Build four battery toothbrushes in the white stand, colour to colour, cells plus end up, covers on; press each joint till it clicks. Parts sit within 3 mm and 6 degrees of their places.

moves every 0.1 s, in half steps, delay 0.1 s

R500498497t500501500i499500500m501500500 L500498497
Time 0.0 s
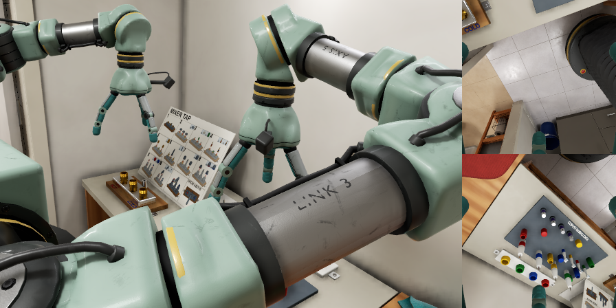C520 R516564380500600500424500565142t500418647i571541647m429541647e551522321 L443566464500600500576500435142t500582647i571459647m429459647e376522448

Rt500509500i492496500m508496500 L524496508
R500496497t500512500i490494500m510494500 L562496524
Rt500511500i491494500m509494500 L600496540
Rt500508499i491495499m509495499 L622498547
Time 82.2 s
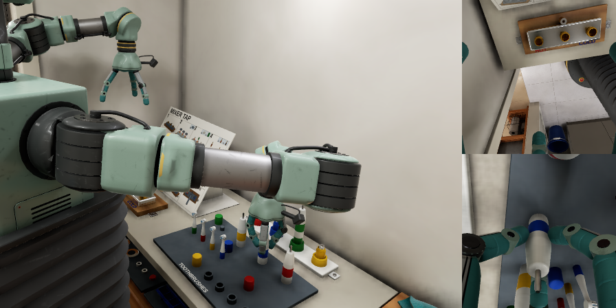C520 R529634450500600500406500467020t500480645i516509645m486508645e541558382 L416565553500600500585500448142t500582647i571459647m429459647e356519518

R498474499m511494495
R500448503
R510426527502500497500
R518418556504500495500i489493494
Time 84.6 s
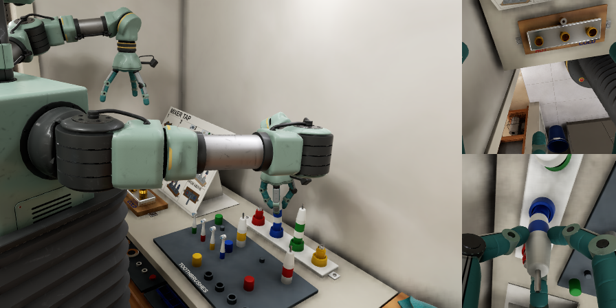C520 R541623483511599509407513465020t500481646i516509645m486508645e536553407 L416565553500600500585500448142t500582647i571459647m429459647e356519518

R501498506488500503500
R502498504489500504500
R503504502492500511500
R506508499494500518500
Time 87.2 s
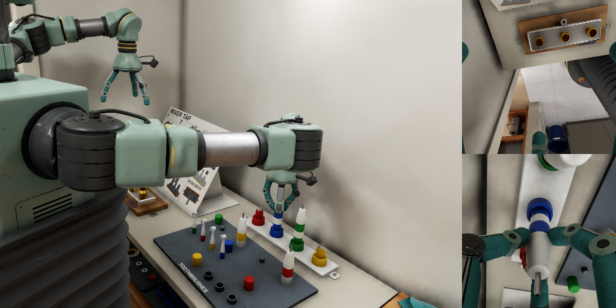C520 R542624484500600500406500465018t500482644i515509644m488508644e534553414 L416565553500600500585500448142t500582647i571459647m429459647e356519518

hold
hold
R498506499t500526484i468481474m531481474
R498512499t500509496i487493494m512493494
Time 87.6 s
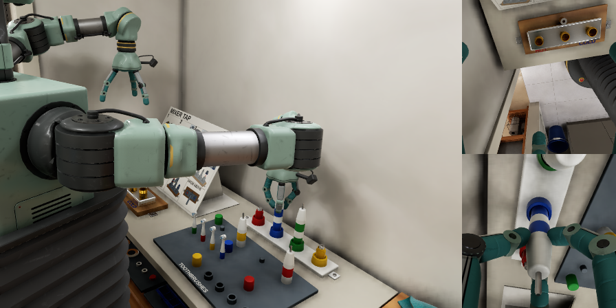C520 R542623484500600501406500465018t500482644i515509644m488508644e534553414 L416565553500600500585500448142t500582647i571459647m429459647e356519518

Rt500499500i500500501m500500501
Rt500498500i501501500m499501500
Rt500498499i502501499m498502499
R497498498t500497499i503502499m497502499
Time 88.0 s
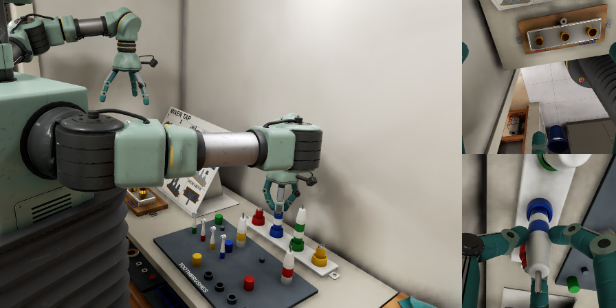C520 R542625484500600501406500465023t500479645i517510645m486509645e533554414 L416565553500600500585500448142t500582647i571459647m429459647e356519518

R498476499t500489501i510506501m487507501
R498446499t500488502i511506502m487507502
R498410499t500492502i508505502
R495388494t500497501
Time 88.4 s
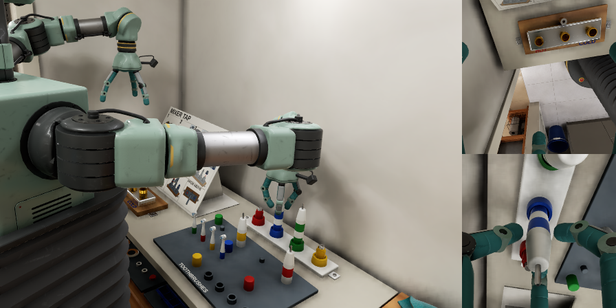C520 R542621484500600501406500465044t500469646i526515646m475515646e534551413 L416565553500600500585500448142t500582647i571459647m429459647e356519518

R474394481500498500500m498501501
R450414467500496500500
R424458451500492500500
R407496440500490500500
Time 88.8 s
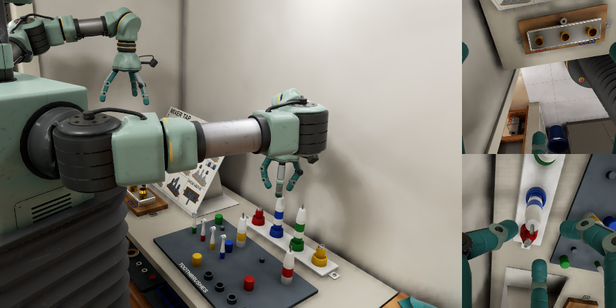C520 R538605482500600501407501463049t500468646i528516646m472517647e535543409 L416565553500600500585500448142t500582647i571459647m429459647e356519518

R396528435499486502500
R398544436499486502500
R412550444499488502500
R432548457499492502500
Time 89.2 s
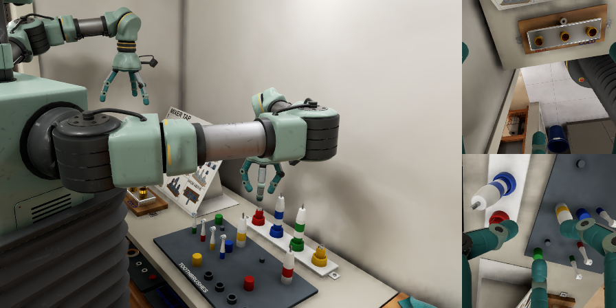C520 R523609472501600501410501457049t500468646i528516646m472517647e538546402 L416565553500600500585500448142t500582647i571459647m429459647e356519518

R456534472t500499500
hold
hold
hold
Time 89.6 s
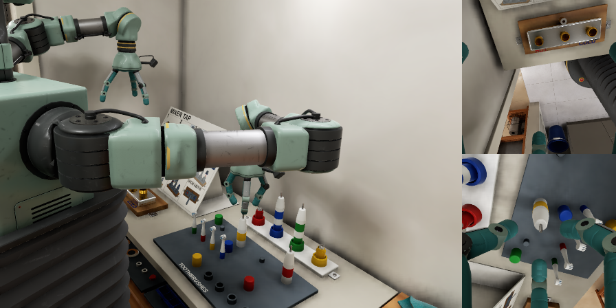C520 R516615468500600500411500455050t500467646i528516646m472517647e538549401 L416565553500600500585500448142t500582647i571459647m429459647e356519518

hold
R500542497t500504500i497498500m504497500
R500584497t500511500i490494500m510494500e496546509
R500608497t500511500m510494500e494556511
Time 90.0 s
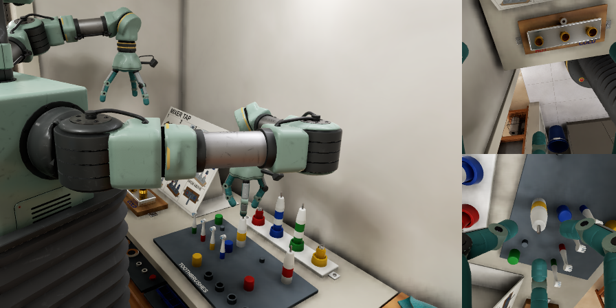C520 R516622468500600500411500455038t500473646i523514647m477514647e538552401 L416565553500600500585500448142t500582647i571459647m429459647e356519518

R498602499t500511500i490494500m509494500
R498572499t500503499i496498498m505497498
R497542498t500502500i498499500m503498500
R498518499t500502499i497498498m504498498
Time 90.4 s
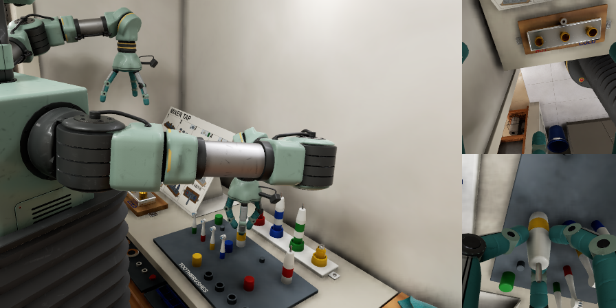C520 R516634468500600500411500455024t500479646i517510646m483510646e538558403 L416565553500600500585500448142t500582647i571459647m429459647e356519518

Rt500506498i492496497m508496497
Rt500509496i488493494m511493494
R498496499m511494495
R500474497t500509497
R502450497m511494495
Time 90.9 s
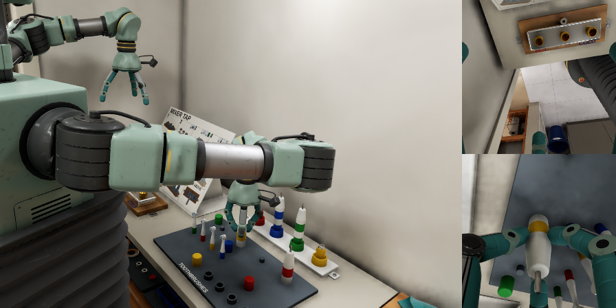C520 R516634468500600500411500455021t500481645i516509645m485509645e537559403 L416565553500600500585500448142t500582647i571459647m429459647e356519518

R523426490501498498500i489493495
R549416482502498497500t500509496m511493494
R577424471504498495500
R598438463505498494500i488493494m512493494
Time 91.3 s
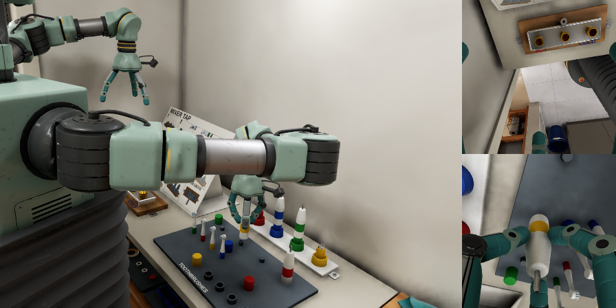C520 R520624467501600501411501454021t500481646i516509646m485509646e539552398 L416565553500600500585500448142t500582647i571459647m429459647e356519518

R611454459506498492500
R620464457507498490500
R621470456508498489500
R622476457508498489500
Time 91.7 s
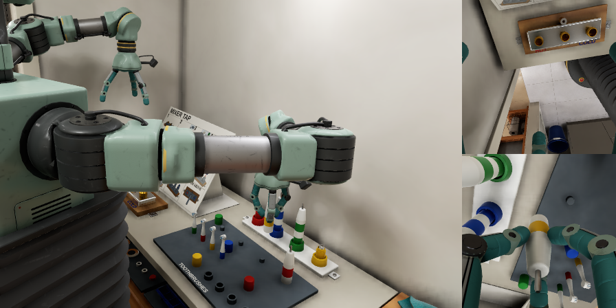C520 R538617461505600504412506453020t500481646i516509646m485509646e541548387 L416565553500600500585500448142t500582647i571459647m429459647e356519518

R621482456508498489500
R620486457507498490500
R604494461506500492500
R584502468505500494500
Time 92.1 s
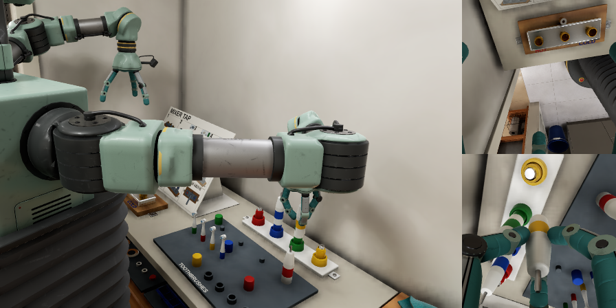C520 R557615454510599509413513453020t500481646i516509646m485509646e542548378 L416565553500600500585500448142t500582647i571459647m429459647e356519518

R553504480
hold
hold
hold
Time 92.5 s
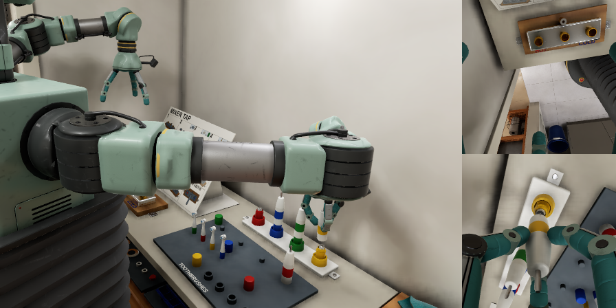C520 R566615451512599510413515453020t500481646i516509646m485509646e542549376 L416565553500600500585500448142t500582647i571459647m429459647e356519518

hold
R496518499500500497500
R494538498
R494544498
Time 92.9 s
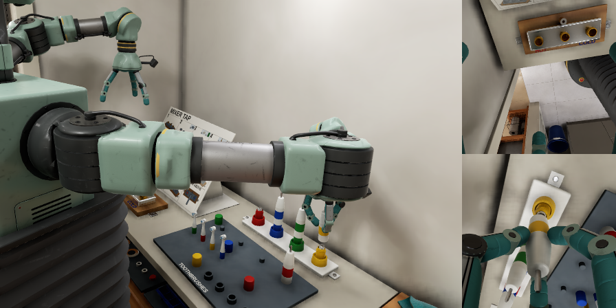C520 R566619451513599510413516453020t500481646i516509646m485509646e542550376 L416565553500600500585500448142t500582647i571459647m429459647e356519518

R496532499
R500516503499500502500
R505506504496500505500
R509500504492500514500
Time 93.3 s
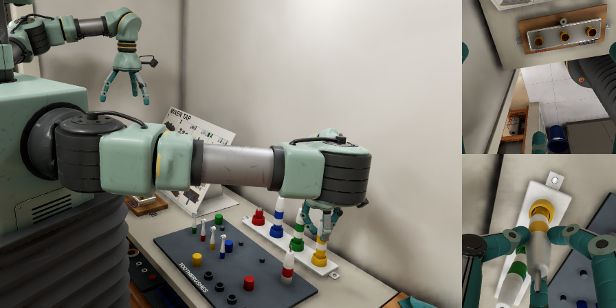C520 R566622451512599509413515453020t500481646i516509646m485509646e542552377 L416565553500600500585500448142t500582647i571459647m429459647e356519518

R512498504490500520500
R511496506493500520500
R506498502495500516500
R500504503494500508500
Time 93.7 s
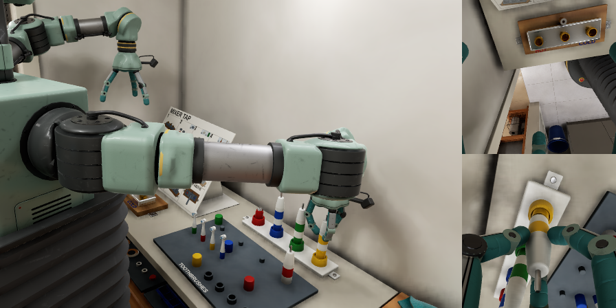C520 R568623452502600505412504452020t500481646i516509646m485509646e542552383 L416565553500600500585500448142t500582647i571459647m429459647e356519518

R495508504489500502500
hold
hold
hold
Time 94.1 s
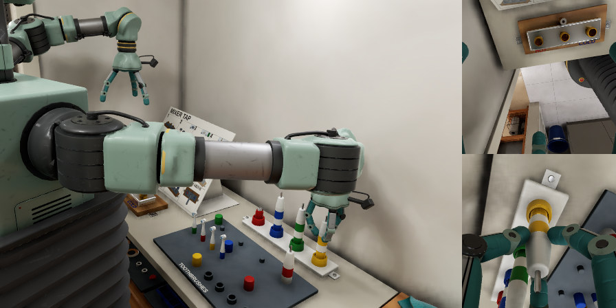C520 R568624452501600500412501452020t500481646i516509646m485509646e541552387 L416565553500600500585500448142t500582647i571459647m429459647e356519518

hold
hold
R498508499t500518491i478487486m521488487
R498518499t500528483i467481473m532481474
R497528498t500531479i463479468m536479468
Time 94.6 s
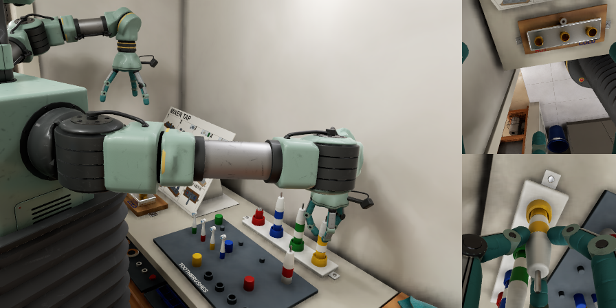C520 R568624452501600500412501452019t500482645i515509645m485508645e541552387 L416565553500600500585500448142t500582647i571459647m429459647e356519518

R497534498t500531479i463479468m536479468
R498538496t500532477i462478465m538478465
R498542496t500533477i461476463m539477462
Ri461476462m540477461
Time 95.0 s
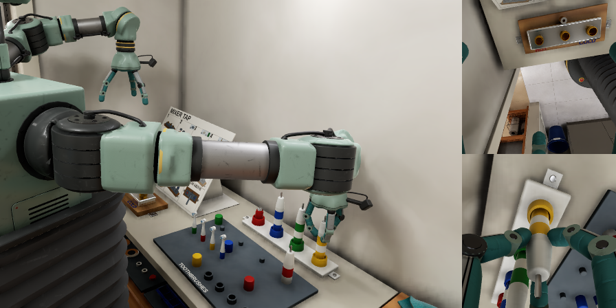C520 R567625453502600501412502452018t500483644i515510644m486508644e541553388 L415565553500600500585500448142t500582647i571459647m429459647e356519518

R499536494t500533477
R499522494
R499506494
R499494494
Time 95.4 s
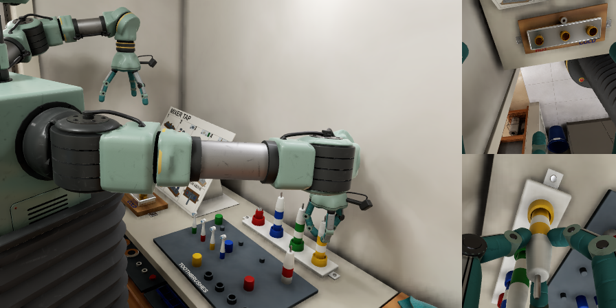C520 R567625453502600501412502452018t500483644i515509644m486508644e541553388 L416565553500600500585500448142t500582647i571459647m429459647e357519518

R498486493
R498482493
R496482495
hold
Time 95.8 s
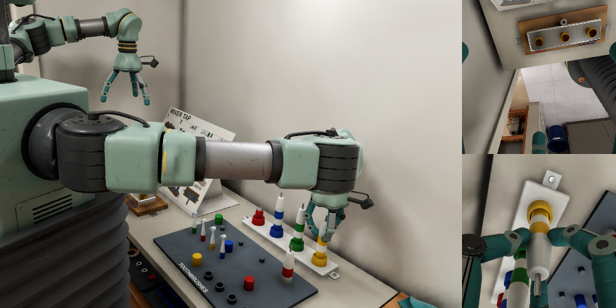C520 R568624452501600500412501452018t500483644i515509644m486508644e541552387 L416565553500600500585500448142t500582647i571459647m429459647e356519518

hold
hold
hold
hold
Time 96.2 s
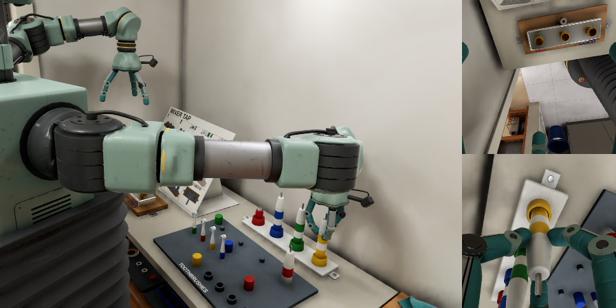C520 R568623452501600500412501452018t500483644i515509644m486508644e541551387 L416565553500600500585500448142t500582647i571459647m429459647e356519518

hold
R497504498t500526484i467480474m533481474
R498510499502500501500t500510496i487492494m513493494
R498512499t500499500i500500501m499500500
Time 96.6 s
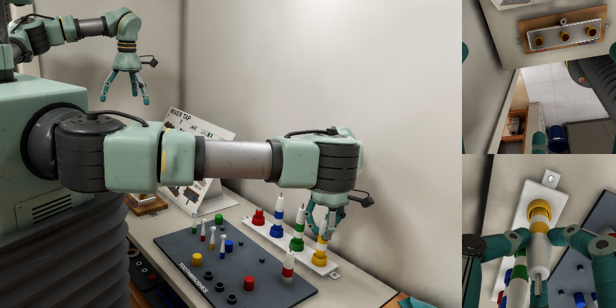C520 R568624452501600500412501452019t500483645i515510645m485509645e541552387 L416565553500600500585500448142t500582647i571459647m429459647e356519518

Rt500498500i501501500m499501500
Rt500497499i502501499m498501499
R497496498t500497499i503502499m497502499
R497474498t500488500i511506500m488507500
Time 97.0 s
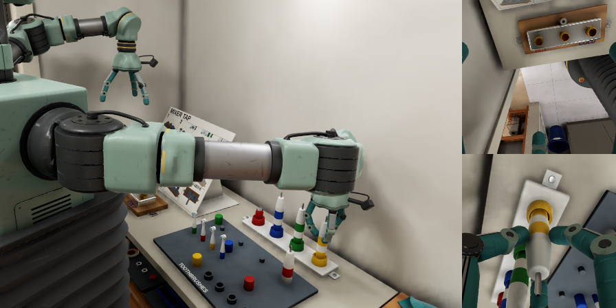C520 R568625452500600501412501452025t500479645i518511645m483510645e541552387 L416565553500600500585500448142t500582647i571459647m429459647e356519518

R497444498t500488501i511506501m488507501
R498410499t500491502m491505502
R494388495i504502501
R476392479
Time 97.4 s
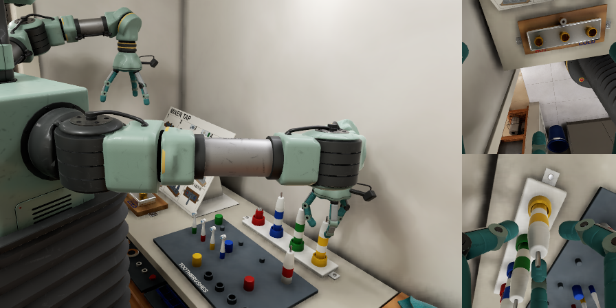C520 R568614452501600501412501452049t500467646i528517646m472516646e541547386 L416565553500600500585500448142t500582647i571459647m429459647e356519518

R451414458
R428458439500502500500e503476427
R413496427
R403528419499504502500
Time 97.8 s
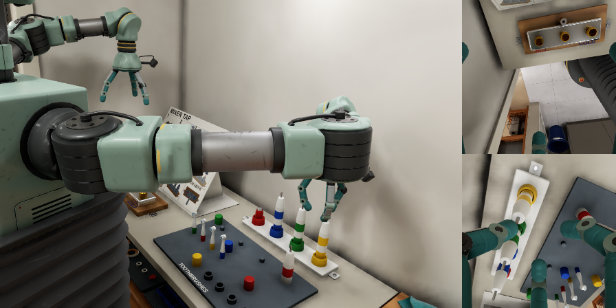C520 R559605445501600501412502453050t500467646i528517646m472516647e542542375 L416565553500600500585500448142t500582647i571459647m429459647e356519518

R405546421
R418552433
R436548449499502502500
R458532469
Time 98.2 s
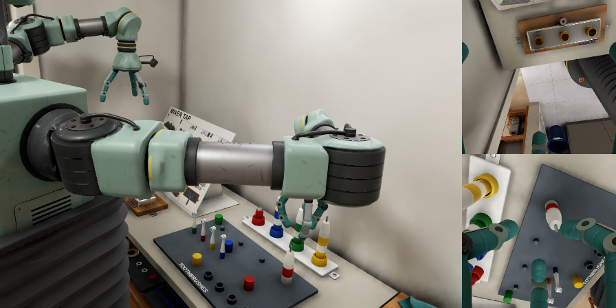C520 R545614433501600501411501454050t500467646i528517646m472516647e541546363 L416565553500600500585500448142t500582647i571459647m429459647e356519518

hold
hold
R495500496
hold
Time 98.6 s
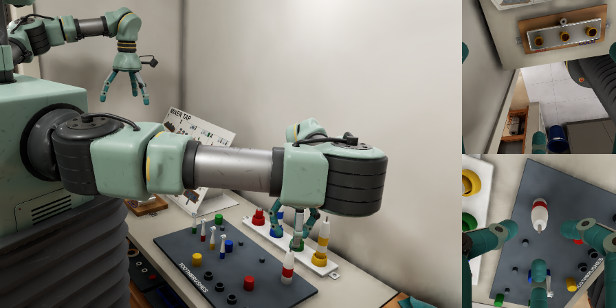C520 R543615432500600500411500454050t500467646i528517646m472516647e541547362 L416565553500600500585500448142t500582647i571459647m429459647e356519518

hold
R498540499t500504500i497498500m504498500
R498582499t500512500i491494500m511494500
R498606499i490494500
R497602500t500510500i490494500m509495500
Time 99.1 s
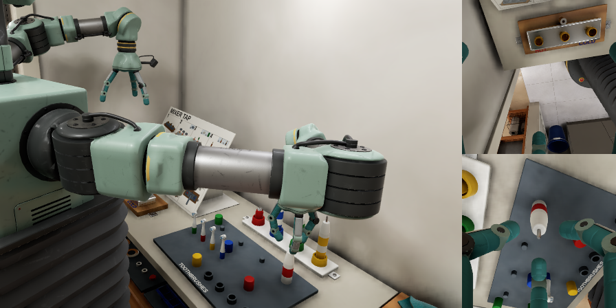C520 R543622432500600500411500454038t500474647i524514646m477513647e541551363 L416565553500600500585500448142t500582647i571459647m429459647e356519518

R497572500t500503499i496498499m505497498
R497542498t500503500i498499500m503498500
Rt500502499i498499499m503498499
Rt500506498i492495497m508496497
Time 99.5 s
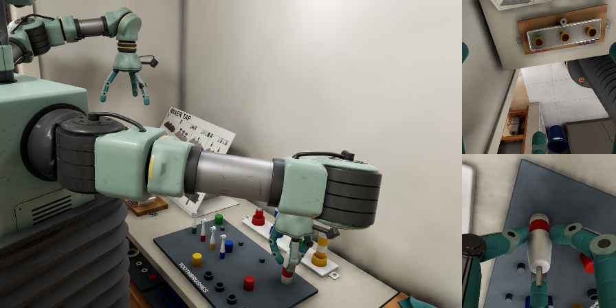C520 R543634432500600500411500454024t500481646i518510646m483510647e541554364 L416565553500600500585500448142t500582647i571459647m429459647e356519518

Rt500510496i487492494m513493493
R497494500t500510496i487492494m513493493
R497472500
R496444505
